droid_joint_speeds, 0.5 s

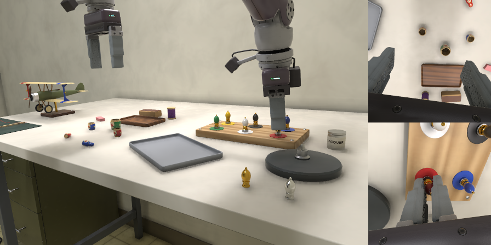R joints -4 71 9 41 0 49 67, 664 -143 48, 18 1 -98, 87 47 16, 12. L joints 6 22 24 85 0 49 -6, 485 234 188, 0 0 -100, 0 100 0, 94. Torso joints 690. Camera 103 -427 188, 68 70 -21, 71 -71 -4

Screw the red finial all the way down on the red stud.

[0.00, 0.00, 0.00, 0.00, 0.00, -0.01, 2.26, 1.00, 0.00, 0.00, 0.00, 0.00, 0.00, 0.00, 0.00, 0.00, 0.000]
